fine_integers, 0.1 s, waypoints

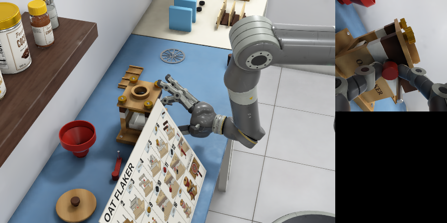R 664 88 110, 100 -1 -5, 4 -42 91, 18, tips 0 -23 174, 30 95 176, 0 17 176, -30 101 174. Base. Camera 236 1090 1098, 28 -68 -67, -93 -38 -1
66397,8755,11032,15650,9865,14806,1755,0,-2342,17441,3034,9487,17584,0,1743,17629,-3034,10148,17426,0,0,0

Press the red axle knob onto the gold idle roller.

66378,8833,11039,15657,9900,14801,229,0,-170,16559,3034,9579,17569,0,-1432,16124,-3034,10766,17000,-38,0,6
